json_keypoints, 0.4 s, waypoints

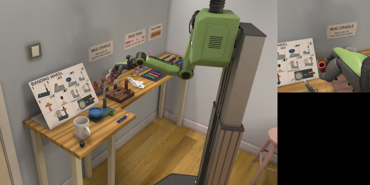R 561 -257 199, 52 37 -77, 59 -81 1, 9, tips 15 29 124, 15 62 125, 7 45 63, -10 43 55. Base. Camera 289 1210 892, 6 -88 -47, -99 -10 5
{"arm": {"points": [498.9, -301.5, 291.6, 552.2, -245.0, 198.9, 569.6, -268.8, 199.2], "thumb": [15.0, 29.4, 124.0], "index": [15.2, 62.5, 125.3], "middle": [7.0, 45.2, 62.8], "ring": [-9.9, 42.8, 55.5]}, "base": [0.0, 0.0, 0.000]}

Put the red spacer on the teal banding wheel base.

{"arm": {"points": [536.6, -246.8, 290.4, 586.4, -187.6, 198.2, 600.1, -202.2, 198.3], "thumb": [15.9, 42.2, 120.3], "index": [17.1, 50.3, 121.4], "middle": [6.9, 45.3, 62.9], "ring": [-9.9, 42.8, 55.4]}, "base": [0.0, 0.0, -0.001]}
